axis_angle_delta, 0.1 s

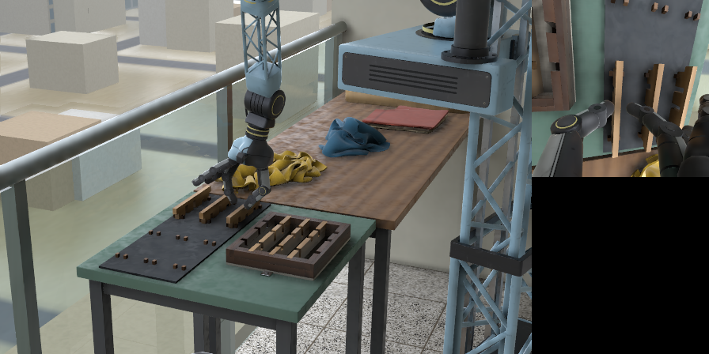R 737 -161 61, 17 15 -97, 94 26 20, 19, tips 0 -22 176, 30 125 157, 0 20 178, -30 119 162. Camera -656 1460 856, 59 -74 -32, -78 -63 0

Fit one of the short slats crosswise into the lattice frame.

position: -0.1 -0.1 -1.5; rotation: -0.50 -0.79 -0.37 0.1; gripper: 1.8; thumb: 0.0 0.2 0.0; middle: 0.0 0.0 0.0; ring: 0.0 0.6 -0.5
